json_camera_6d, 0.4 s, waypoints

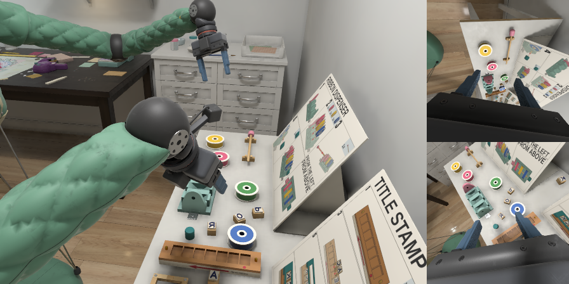R -20 72 625, 27 44 86, 84 32 -43, 74. L 8 -223 1058, 21 98 2, 88 -18 -44, 74. Base. Camera 549, 1 -87 -49
{"right": {"position": [-0.020, 0.072, 0.625], "rotation": [0.460, -0.842, 0.282, 0.845, 0.317, -0.431], "gripper": 0.074}, "left": {"position": [0.008, -0.223, 1.058], "rotation": [0.430, -0.109, 0.896, 0.878, -0.183, -0.443], "gripper": 0.074}, "base": [0.000, 0.000, 0.000]}

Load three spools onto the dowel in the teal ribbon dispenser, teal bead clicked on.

{"right": {"position": [0.004, 0.076, 0.657], "rotation": [0.221, -0.728, 0.649, 0.963, 0.060, -0.261], "gripper": 0.074}, "left": {"position": [-0.015, -0.177, 1.057], "rotation": [0.702, -0.326, 0.634, 0.660, -0.039, -0.751], "gripper": 0.074}, "base": [0.000, 0.000, 0.000]}
